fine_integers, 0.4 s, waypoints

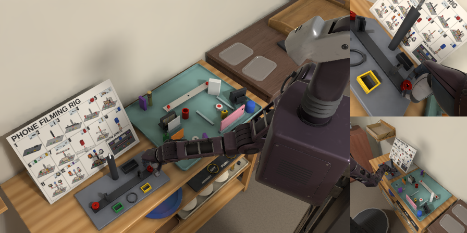R 511 -56 35, 0 1 -100, 99 -16 0, 10, tips 9 24 104, 14 55 105, 6 38 52, -8 36 47, -18 35 43. Base. Camera 80 535 1184, 31 -57 -76, -88 -47 -1
51076,-5623,3526,-23851,-20325,-158,1032,863,2353,10369,1380,5486,10524,579,3805,5229,-809,3571,4727,-1821,3490,4268,0,0,0

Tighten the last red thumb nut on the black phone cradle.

51042,-5640,3553,-25422,-18277,-125,0,2155,5851,8570,1959,2159,8764,581,3727,5290,-815,3582,4719,-1780,3458,4309,-2,-1,0
